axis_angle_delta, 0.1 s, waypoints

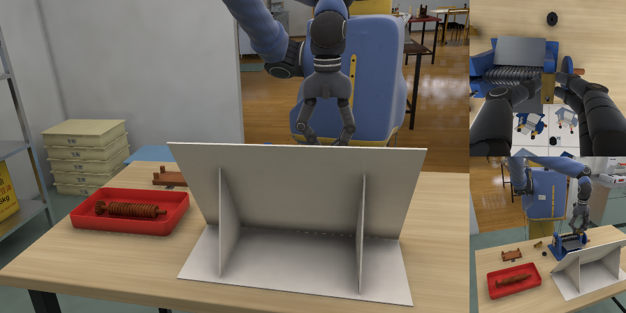R 712 99 151, 1 0 -100, -19 98 0, 20, tips 0 -21 176, 15 21 178, -15 22 178. Camera 1589 312 492, -82 -43 -38, -44 89 -7

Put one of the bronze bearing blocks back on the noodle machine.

position: 0.1 0.1 0.0; rotation: 0.21 0.18 0.96 0.9; gripper: 2.5; thumb: 0.0 -0.3 0.0; index: 0.0 0.3 0.0; middle: 0.0 0.3 0.0
